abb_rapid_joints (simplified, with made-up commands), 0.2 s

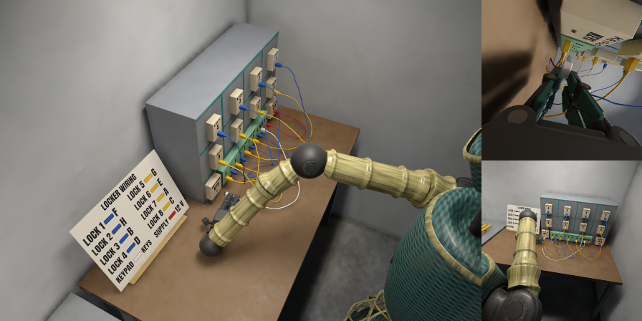R joints 108 -20 25 70 -88 -112 56, 821 -14 58, 19 -98 -3, 1 -3 100, 14. Torso joints 547. Base. Camera 295 818 1265, 36 -61 -71, -86 -51 0
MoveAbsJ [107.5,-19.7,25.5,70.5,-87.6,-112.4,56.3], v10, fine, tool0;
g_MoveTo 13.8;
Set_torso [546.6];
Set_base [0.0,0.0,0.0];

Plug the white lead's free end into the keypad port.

MoveAbsJ [105.5,-20.3,23.9,66.4,-88.8,-112.7,53.8], v100, fine, tool0;
g_MoveTo 0.0;
Set_torso [545.4];
